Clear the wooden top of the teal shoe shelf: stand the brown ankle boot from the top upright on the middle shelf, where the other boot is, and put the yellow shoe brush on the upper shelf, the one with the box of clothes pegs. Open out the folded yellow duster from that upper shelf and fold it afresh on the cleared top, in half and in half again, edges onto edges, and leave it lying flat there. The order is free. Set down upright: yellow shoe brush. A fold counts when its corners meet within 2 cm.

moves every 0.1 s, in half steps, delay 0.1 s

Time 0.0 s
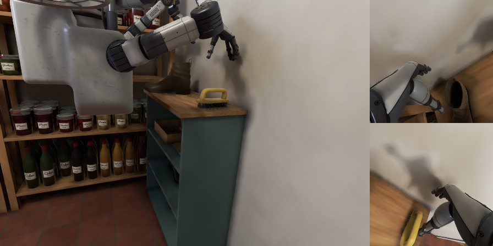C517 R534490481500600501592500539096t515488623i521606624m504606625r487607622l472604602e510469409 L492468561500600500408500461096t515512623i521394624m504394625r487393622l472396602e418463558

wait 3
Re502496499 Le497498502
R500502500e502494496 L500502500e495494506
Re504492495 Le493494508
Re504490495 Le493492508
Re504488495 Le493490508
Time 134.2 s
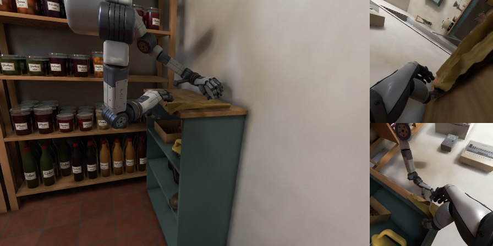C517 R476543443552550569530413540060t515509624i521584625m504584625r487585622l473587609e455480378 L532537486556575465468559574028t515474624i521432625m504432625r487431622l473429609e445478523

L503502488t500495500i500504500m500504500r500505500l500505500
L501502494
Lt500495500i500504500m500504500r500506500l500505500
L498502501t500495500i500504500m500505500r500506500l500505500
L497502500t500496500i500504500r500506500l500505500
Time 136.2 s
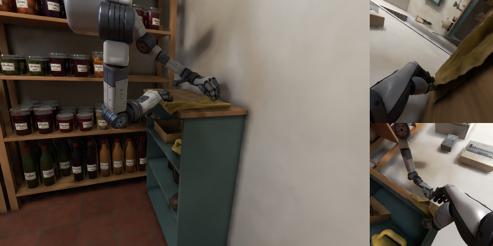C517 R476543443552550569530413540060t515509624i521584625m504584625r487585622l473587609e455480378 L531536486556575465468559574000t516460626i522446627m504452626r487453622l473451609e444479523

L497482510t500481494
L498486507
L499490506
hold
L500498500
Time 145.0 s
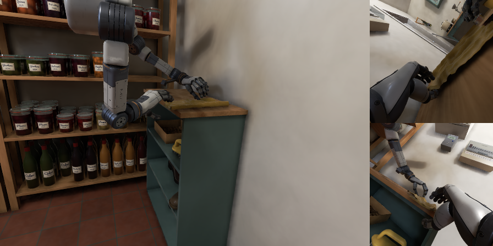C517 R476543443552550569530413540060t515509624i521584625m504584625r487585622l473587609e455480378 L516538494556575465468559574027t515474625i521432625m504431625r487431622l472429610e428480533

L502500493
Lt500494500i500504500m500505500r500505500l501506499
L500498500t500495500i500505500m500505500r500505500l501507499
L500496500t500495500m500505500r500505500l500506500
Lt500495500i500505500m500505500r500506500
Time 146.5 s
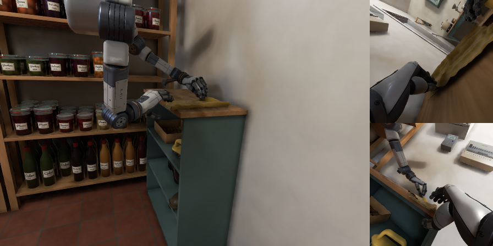C517 R476543443552550569530413540060t515509624i521584625m504584625r487585622l473587609e455480378 L517537493556575465468559574000t515458626i522448626m504451626r487453622l472451609e429481533

L503486498m501505498
L505476496
L505470494
L507468492m500504498
L507468490
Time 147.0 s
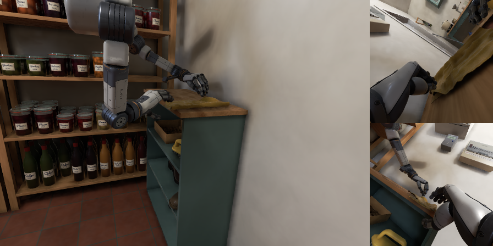C517 R476543443552550569530413540060t515509624i521584625m504584625r487585622l473587609e455480378 L517533492556575465468559574000t515456625i522449626m504452626r487453622l472451609e428479535

L506474491
L504484492
L502492496t500500499i499501499m500498499r500496500l500496500
hold
Ll500497500
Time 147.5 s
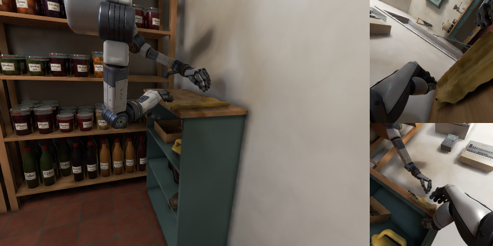C517 R476543443552550569530413540060t515509624i521584625m504584625r487585622l473587609e455480378 L519527490556575465468559574000t515457625i522449626m504452626r487452622l472450609e427478537

Lt501496499i500503499r500499500
Lt501495498i500504499m500501500
hold
Lt501496499m500501500
hold
Li499503499
hold
Lt501497499
Lm501500500
Li500503499
Lt501496499
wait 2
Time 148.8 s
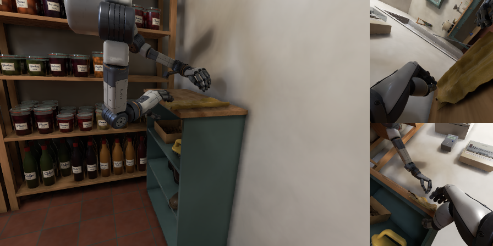C517 R476543443552550569530413540060t515509624i521584625m504584625r487585622l473587609e455480378 L519527490556575465468559574000t515458625i522448626m505450625r487449622l473447609e427478537

hold
Li500502499
hold
Lt500497498
Lt500497498
Lt500496498i499503499
Li499503499m500501499
Lt500495499
L501500504t500500499i500499500m499496500r500496500l499496500
L501502509t500511501i500488501m499490501r500491500l499491501
L501504514t500521500i501480500m500480501r500479501l499481500
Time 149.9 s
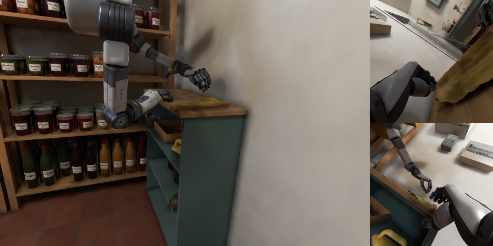C517 R476543443552550569530413540060t515509624i521584625m504584625r487585622l473587609e455480378 L519527490556575465468559574000t515458624i521448626m504450625r487448622l472446609e427478537

L500506517t500521500i500481500m500484499r501484500l500485500
L500508520t500513500m500486500r501490499l501487499
L501508519m500493500r500494499l501493499
L501506519
L500506517
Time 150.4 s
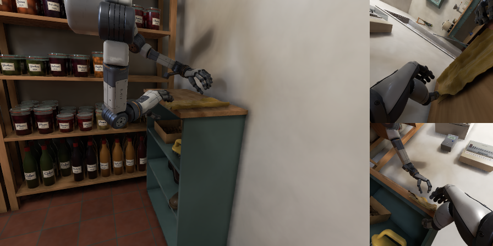C517 R476543443552550569530413540060t515509624i521584625m504584625r487585622l473587609e455480378 L519529495556575465468559574037t514479624i521427626m504428625r488429621l472426609e428478537

L501510514r500499500
L503514508
L505516504
L506518501
L506518501
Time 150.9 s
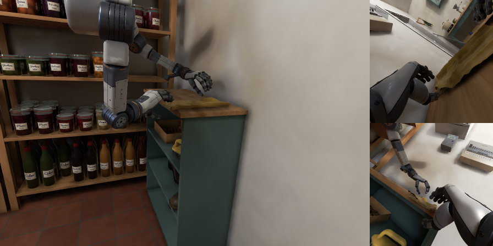C517 R476543443552550569530413540060t515509624i521584625m504584625r487585622l473587609e455480378 L520532498556575465468559574038t515480625i521427626m504427626r488426622l473424609e430478536

L504518499
L504514499
L503510500
L503506500
hold
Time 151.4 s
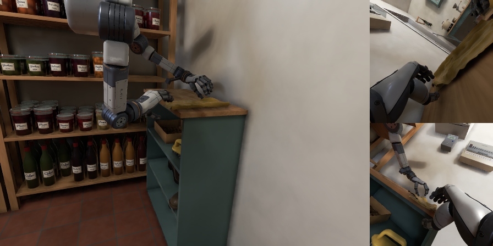C517 R476543443552550569530413540060t515509624i521584625m504584625r487585622l473587609e455480378 L521536498556575465468559574038t515480625i521427626m504427626r488426622l473424609e433479532

hold
hold
L498502497
L497502490
L498502484
L499500481
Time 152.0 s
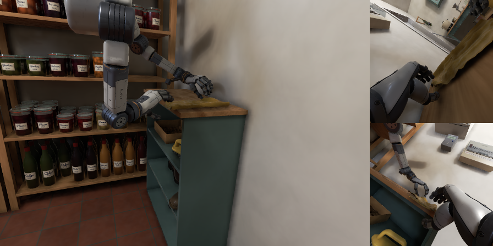C517 R476543443552550569530413540060t515509624i521584625m504584625r487585622l473587609e455480378 L521536497556575465468559574038t515480625i521427626m504427626r488426622l473424609e433480532

L503500480
L506500481
L509500481
L509500481
L511500485
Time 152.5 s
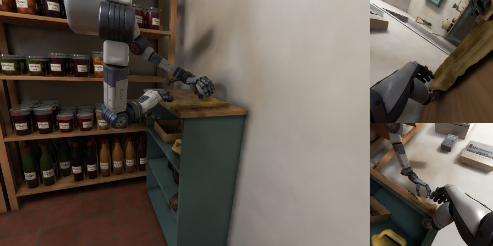C517 R476543443552550569530413540060t515509624i521584625m504584625r487585622l473587609e455480378 L522536492556575465468559574038t515480625i521427626m504427626r488426622l473424609e433481530

L514498485
L514498485
L511498485
L512498486
L514496485
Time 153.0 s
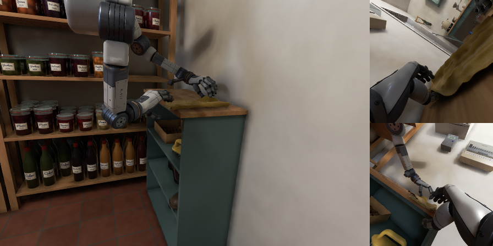C517 R476543443552550569530413540060t515509624i521584625m504584625r487585622l473587609e455480378 L525536487556575465468559574038t515480625i521427626m504427626r488426622l473424609e436481527

L511492487
L509488491
L508484494
L506484495
L505484496e501492514
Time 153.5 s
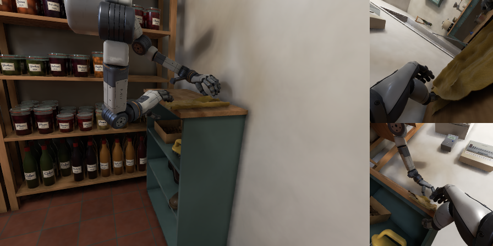C517 R476543443552550569530413540060t515509624i521584625m504584625r487585622l473587609e455480378 L528534484556575465468559574038t515480625i521427626m504427626r488426622l473424609e438480526

L504484499
L503488500
L502492499
hold
hold
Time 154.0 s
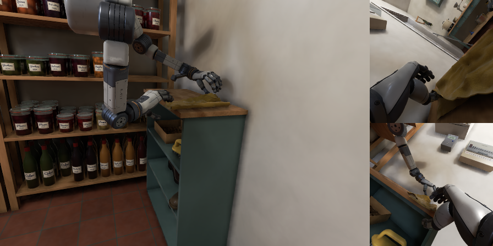C517 R476543443552550569530413540060t515509624i521584625m504584625r487585622l473587609e455480378 L529530484556575465468559574038t515480625i521427626m504427626r488426622l473424609e438479529

hold
L503502500
L508502501
L514502502
L517506503
L515508504
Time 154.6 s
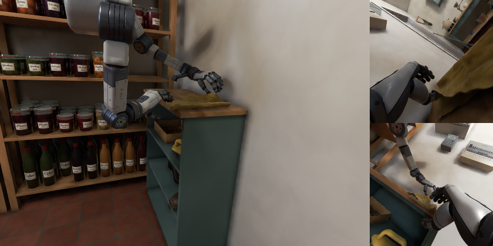C517 R476543443552550569530413540060t515509624i521584625m504584625r487585622l473587609e455480378 L531530484556575465468559574038t515480625i521427626m504427626r488426622l473424609e440479528

L512506506
L508506511
L504508512
L505510514
L505510516
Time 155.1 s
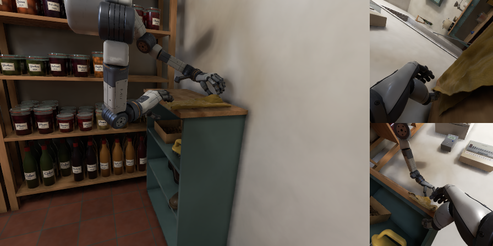C517 R476543443552550569530413540060t515509624i521584625m504584625r487585622l473587609e455480378 L533532486556575465468559574038t515480625i521427626m504427626r488426622l473424609e444478525

L502508516
L499508516
L499506516
L499506518
L499506518
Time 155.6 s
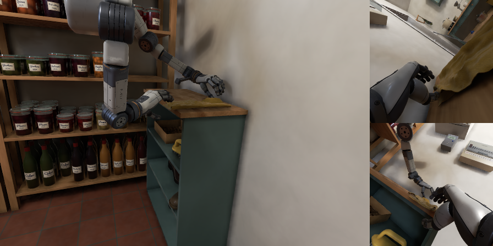C517 R476543443552550569530413540060t515509624i521584625m504584625r487585622l473587609e455480378 L534535491556575465468559574038t515480625i521427626m504427626r488426622l473424609e447476523

L499504518
L497502520
L494502519
L495502521
L495500521
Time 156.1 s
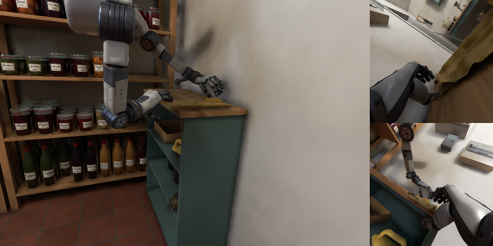C517 R476543443552550569530413540060t515509624i521584625m504584625r487585622l473587609e455480378 L533536496556575465468559574038t515480625i521427626m504427626r488426622l473424609e448475524

L492496523
L488494524
L482492523
L481492521
L484494519
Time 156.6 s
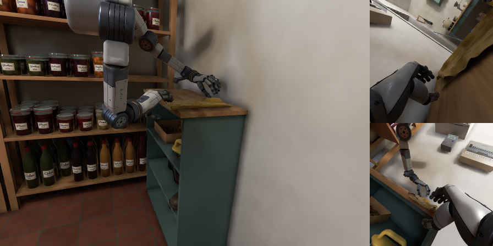C517 R476543443552550569530413540060t515509624i521584625m504584625r487585622l473587609e455480378 L530534502557575465468559574038t515480625i521427626m504427626r488426622l473424609e445475528

L489494515
hold
hold
hold
L500496497501498504500t500511500i500489500m500489500r500489500l500489500
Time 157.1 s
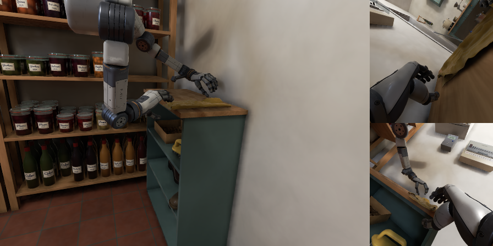C517 R476543443552550569530413540060t515509624i521584625m504584625r487585622l473587609e455480378 L528533505556575465468559574038t515480625i521427626m504427626r488426622l473424609e441476531

L500494497502494506500l500490500
L498488494504488509500l500492500e465500530
L497482490507480512500l500497500e457496539
L491474484504474512500e452492540
L487468482503470510500
